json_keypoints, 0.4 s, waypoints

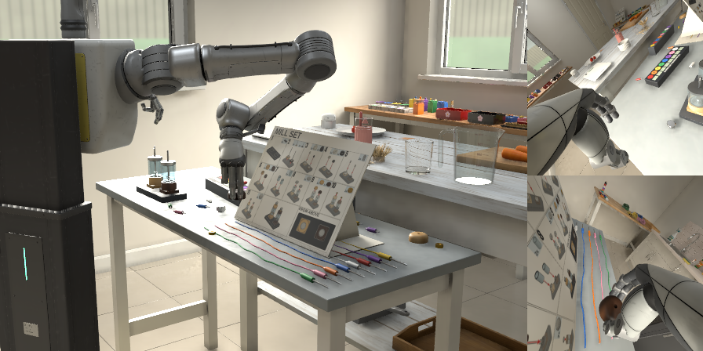R 253 -362 106, 0 0 -100, -92 -39 0, 43, tips 14 21 134, 26 79 136, 7 80 135, -11 47 60. L 702 234 221, -3 -1 -100, -53 85 0, 61, tips 12 -12 134, 25 -89 135, 7 -89 135, -11 -44 71. Base. Camera -1281 -1116 529, 89 39 -22, 40 -92 0
{"right": {"points": [252.5, -361.3, 226.1, 281.5, -349.6, 106.1, 224.0, -374.2, 106.1], "thumb": [13.7, 20.9, 133.9], "index": [26.3, 79.2, 135.8], "middle": [7.1, 80.2, 135.5], "ring": [-10.7, 46.7, 60.4]}, "left": {"points": [705.2, 235.2, 341.1, 680.4, 267.8, 221.3, 723.6, 199.6, 221.0], "thumb": [12.3, -12.3, 134.1], "index": [25.3, -89.3, 135.1], "middle": [6.9, -89.3, 135.3], "ring": [-10.7, -43.6, 71.1]}, "base": [0.0, 0.0, 0.000]}

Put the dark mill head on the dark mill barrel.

{"right": {"points": [305.1, -277.1, 253.6, 328.1, -269.6, 133.7, 283.1, -284.3, 133.5], "thumb": [13.7, 38.7, 129.9], "index": [24.6, 70.3, 133.3], "middle": [6.9, 71.1, 133.2], "ring": [-10.7, 46.8, 60.4]}, "left": {"points": [705.3, 235.5, 341.1, 680.4, 268.0, 221.3, 723.6, 199.8, 221.1], "thumb": [12.1, -12.5, 134.1], "middle": [6.9, -89.2, 135.4], "ring": [-10.7, -43.5, 71.2]}, "base": [0.1, 0.1, 0.000]}
